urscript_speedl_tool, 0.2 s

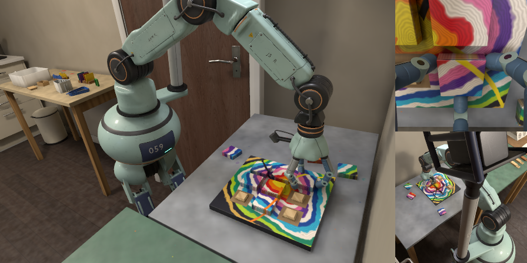R 243 491 565, 1 100 0, 90 -1 43, 56, tips 0 -37 147, 33 19 147, -30 17 147. Base. Camera 525, -5 48 88, 99 11 0

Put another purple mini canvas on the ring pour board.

speedl(in_tool([0.002, 0.003, -0.040, 0.00, 0.00, 0.00]), a=5)
rq_move(132)
set_thumb([0.000, -0.023, 0.001])
set_index([0.017, 0.010, 0.001])
set_middle([-0.023, 0.015, 0.000])
set_base([0.000, 0.000, 0.00])
